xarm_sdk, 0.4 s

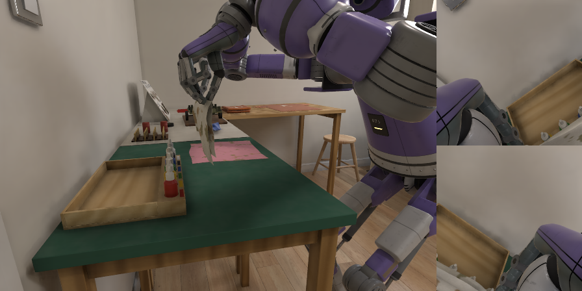R 558 -128 222, 6 -1 -100, 99 -11 7, 0, tips 16 27 123, 22 42 123, 6 41 123, -10 43 56. L 578 61 223, 6 -1 -100, -99 11 -6, 0, tips 16 -29 123, 22 -43 123, 5 -42 122, -10 -43 56. Base. Camera 677 544 259, -26 -93 -26, -96 28 -3
right.set_servo_cartesian([558.3, -127.8, 222.3, 176.3, 0.1, 83.8])
right.set_gripper_position(0)
right.move_thumb(15.9, 27.0, 123.1)
right.move_index(21.8, 42.5, 122.7)
right.move_middle(5.6, 41.5, 122.8)
right.move_ring(-9.8, 42.8, 55.5)
left.set_servo_cartesian([578.1, 61.1, 223.2, -176.7, 0.0, -96.1])
left.set_gripper_position(0)
left.move_thumb(15.7, -29.4, 122.5)
left.move_index(22.2, -42.8, 122.9)
left.move_middle(5.2, -41.6, 122.4)
left.move_ring(-10.1, -42.8, 55.8)
base.move(0.0, 0.0, 0.0)

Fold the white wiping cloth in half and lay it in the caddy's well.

right.set_servo_cartesian([604.3, -130.2, 228.4, 169.4, 0.0, 83.9])
right.set_gripper_position(3)
right.move_thumb(15.8, 29.2, 122.9)
right.move_index(21.6, 41.8, 122.3)
right.move_middle(5.6, 41.8, 122.6)
right.move_ring(-9.8, 42.9, 55.4)
left.set_servo_cartesian([624.3, 58.3, 229.4, -169.8, 0.1, -96.0])
left.set_gripper_position(4)
left.move_thumb(15.7, -31.5, 122.0)
left.move_index(21.8, -41.8, 122.4)
left.move_middle(5.2, -41.4, 122.3)
left.move_ring(-10.1, -42.0, 56.4)
